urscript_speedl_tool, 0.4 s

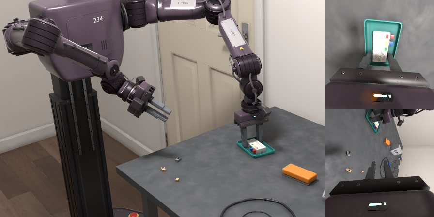R -49 723 1626, 81 50 -31, 45 -86 -22, 22. L 244 886 1705, 0 100 0, -93 0 -37, 48. Camera 906, -3 40 92, 100 8 0

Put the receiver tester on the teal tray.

speedl(in_tool([0.000, 0.000, 0.000, 0.00, 0.00, 0.00]), a=5) # right
rq_move(204) # right
speedl(in_tool([0.000, 0.000, -0.041, 0.00, 0.00, 0.00]), a=5) # left
rq_move(145) # left
